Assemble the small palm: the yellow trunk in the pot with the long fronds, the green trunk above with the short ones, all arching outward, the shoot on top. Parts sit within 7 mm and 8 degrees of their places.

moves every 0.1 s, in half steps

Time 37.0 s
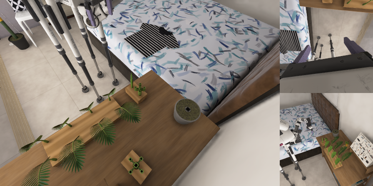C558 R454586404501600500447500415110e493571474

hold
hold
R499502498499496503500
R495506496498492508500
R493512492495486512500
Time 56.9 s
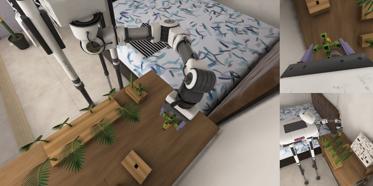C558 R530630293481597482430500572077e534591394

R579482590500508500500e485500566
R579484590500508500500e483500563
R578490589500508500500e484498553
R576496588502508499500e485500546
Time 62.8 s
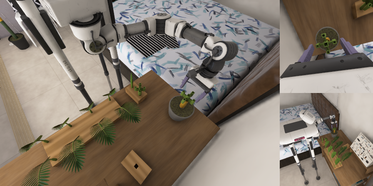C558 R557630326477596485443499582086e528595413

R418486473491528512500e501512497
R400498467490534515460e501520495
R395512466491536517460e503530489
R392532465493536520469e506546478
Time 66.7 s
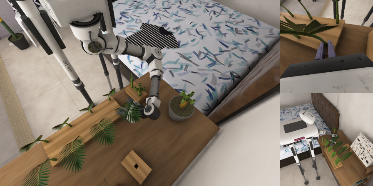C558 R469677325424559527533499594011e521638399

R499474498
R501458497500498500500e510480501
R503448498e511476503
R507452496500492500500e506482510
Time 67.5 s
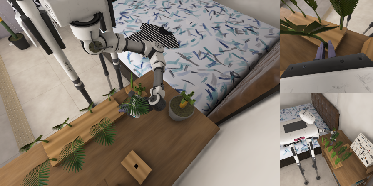C558 R473663322422561511514499599011e522632405

R532480484499458494500
R532480484500458496500
R531480485501458495500
R533480486501458495500e484486544
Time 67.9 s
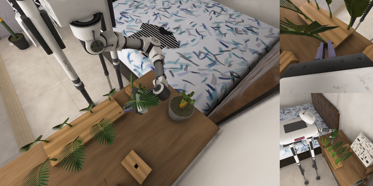C558 R479659319424564488484499599011e519631415

R535480485501458495500
R535480485501458495500
R535482485503458494500
R536480486503458494500
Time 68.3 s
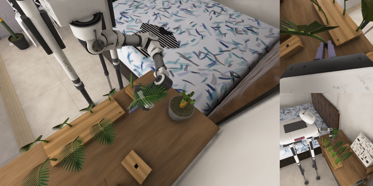C558 R487656316434568468456499590011e515629423

R534480487502458496500
R535480489502458496500e485482534
R537480488502458496500
R537480488502460496500
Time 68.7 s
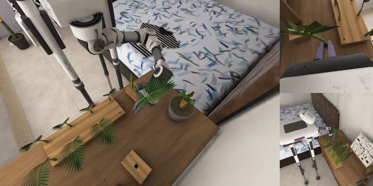C558 R493652313445570454435499576011e512625430

R537480488503458498500
R538480490503458498500
R538480490503458498500
R536480491503458498500e496470516
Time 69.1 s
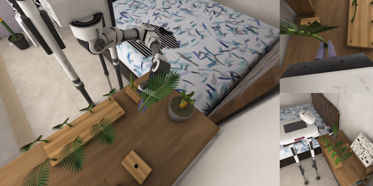C558 R501647311464572440414499550011e510622434

R536480491503458498500
R537478493503458498500
R538478494502458499500
R538478494502458499500
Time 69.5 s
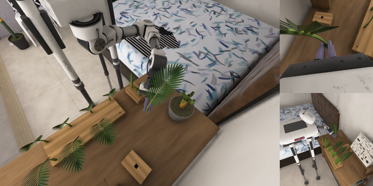C558 R509643309484573434403499523011e510616437

R536480495502458499500
R535480494503458501500
R536480495503458501500
R535480496503458501500
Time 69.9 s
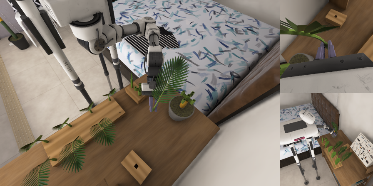C558 R516639308503574433400499494011e511612437

R534482499502458499500e514472492
R534480499502458499500e517476486
R532482500502458499500e519480485
R530482499500458500500
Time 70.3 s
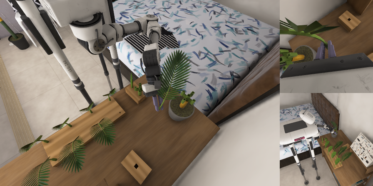C558 R523635308523575438406500466011e514607435

R530482499500456500500
R531482501500456500500
R529484502500458500500
R527484503500458500500
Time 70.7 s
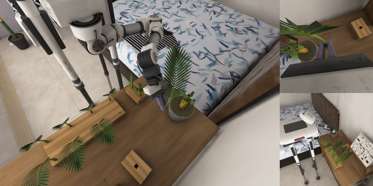C558 R529631308540574447420499440011e519605429

R525486504500458500500
R525486504502458499500e530474455
R524486505501458497500e528468452
R524486505501458497500
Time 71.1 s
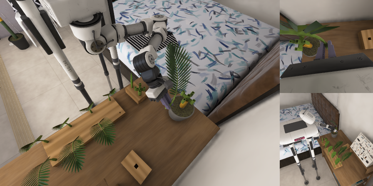C558 R534628309554574460441500419011e525600420

R522488506499456498500
R522490506500456500500
R520490507501458497500e523470448
R518490508501458497500e518440455
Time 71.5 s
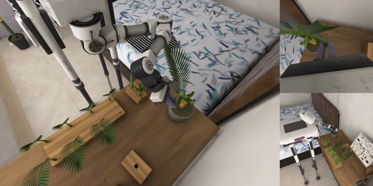C558 R538626310565573478467500405011e529596410

R518490508501458497500e512416452
R518490508501458497500e506406455
R518494511501458497500e499408450
R518494511501458497500e495412452
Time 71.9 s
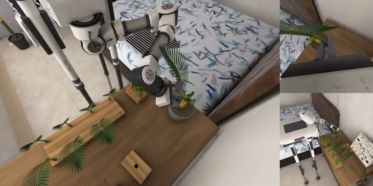C558 R541625312570572495493500400011e531579400

R516494512501458497500e495432450
R515494510501458497500e493440447
R515496510501458497500e495462447
R517494509501458495500e500478452
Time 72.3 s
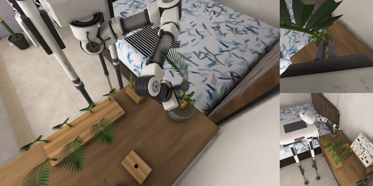C558 R545623314569570519526501403011e530566390

R515498510501458495500e496476454
R515498510501458495500e494472453
R513498511501458495500e497484458
R513498511500458493500e496488461
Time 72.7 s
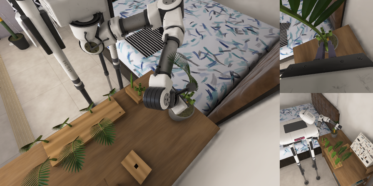C558 R548623316562568540553502415012e529563381

R513500511500458493500e492480458
R513498511503458494500e493486460
R512498509503458494500e496494461
R510502510503460494500e493492460
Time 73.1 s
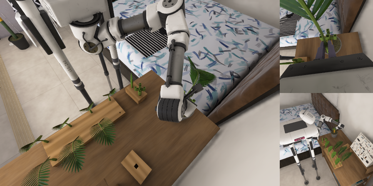C558 R551623318550565558575502434012e528560373

R510502510503460494500e488480459
R510502510504462495500e486480460
R511500507504464495500e487484461
R507502505504472495500e488488468
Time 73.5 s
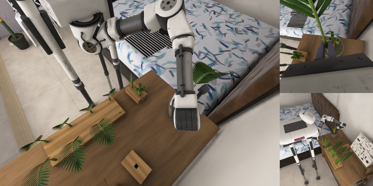C558 R552623320536562570588502453011e526557365

R506500503504478495500e490490474
R504500502502486496500
hold
hold
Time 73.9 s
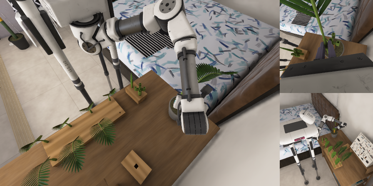C558 R553623321529560574593501463011e525556362

hold
hold
R500498504505500497500e495492491
R502496508509500495500e492488486
R503496510510502494500e488484484
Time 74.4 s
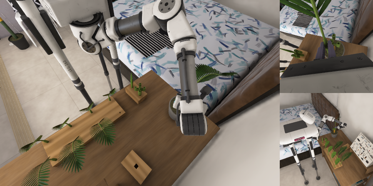C558 R554623321530558576593501463011e524555360

R503496510510502494500e489486485
R503496510512502493500e491490484
R503496510510500494500e491490484
R502502508506500494500
